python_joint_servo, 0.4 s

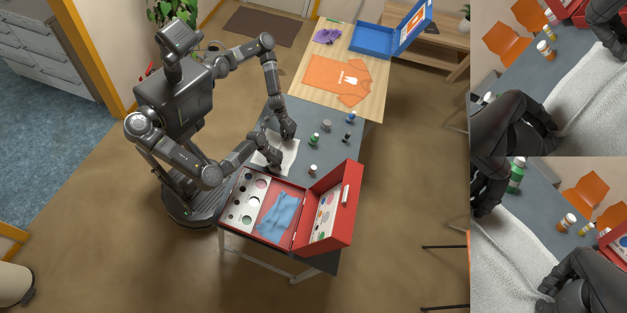R joints 66 -7 -95 80 -151 70 -108, 419 203 795, 1 1 -100, 90 44 1, 6, tips 15 29 124, 21 49 125, 4 51 126, -12 47 122, -28 90 109. L joints 35 84 -67 120 29 -39 62, 382 373 795, 2 0 -100, -100 4 -2, 2, tips 15 -38 125, 21 -57 126, 4 -53 126, -13 -49 121, -27 -51 110. Torso joints 291. Base. Camera 657 -475 1949, -30 43 -85, 78 62 3
right.servo_j([1.153, -0.130, -1.655, 1.399, -2.643, 1.221, -1.879])
right.gripper.move(0.006)
right.move_thumb(0.015, 0.029, 0.124)
right.move_index(0.021, 0.049, 0.125)
right.move_middle(0.004, 0.051, 0.126)
right.move_ring(-0.012, 0.047, 0.122)
right.move_little(-0.028, 0.090, 0.109)
left.servo_j([0.616, 1.465, -1.170, 2.089, 0.511, -0.676, 1.088])
left.gripper.move(0.002)
left.move_thumb(0.015, -0.038, 0.125)
left.move_index(0.021, -0.057, 0.126)
left.move_middle(0.004, -0.053, 0.126)
left.move_ring(-0.013, -0.049, 0.121)
left.move_little(-0.027, -0.051, 0.110)
torso.move(0.291)
base.move(0.000, 0.000, 0.000)

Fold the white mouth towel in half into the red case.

right.servo_j([1.184, -0.128, -1.612, 1.441, -2.612, 1.276, -1.900])
right.gripper.move(0.001)
right.move_thumb(0.016, 0.040, 0.121)
right.move_index(0.020, 0.043, 0.123)
right.move_middle(0.004, 0.048, 0.123)
right.move_little(-0.027, 0.091, 0.109)
left.servo_j([0.652, 1.506, -1.142, 2.139, 0.600, -0.712, 1.038])
left.gripper.move(0.000)
left.move_thumb(0.016, -0.049, 0.121)
left.move_index(0.021, -0.053, 0.124)
left.move_middle(0.004, -0.048, 0.124)
